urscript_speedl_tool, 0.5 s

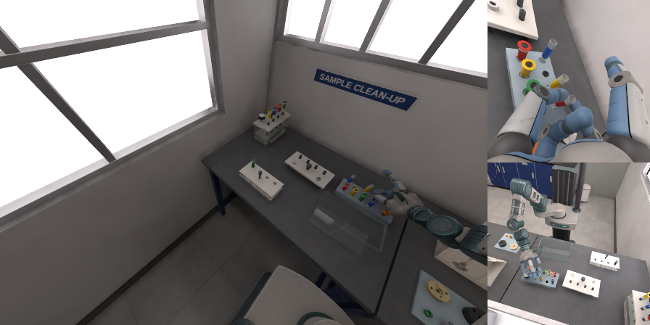R 614 635 372, 7 56 83, 100 0 -8, 11, tips 0 -14 158, 94 0 158, 0 15 159, 24 0 98. Base. Camera 733, 0 76 65, 100 0 0

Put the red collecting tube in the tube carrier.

speedl(in_tool([0.036, 0.000, -0.024, 0.00, 0.00, 0.00]), a=5)
rq_move(255)
set_thumb([0.000, 0.000, 0.000])
set_index([0.000, 0.000, 0.000])
set_middle([0.000, -0.004, -0.002])
set_ring([0.000, 0.000, 0.000])
set_base([0.000, 0.000, 0.000])
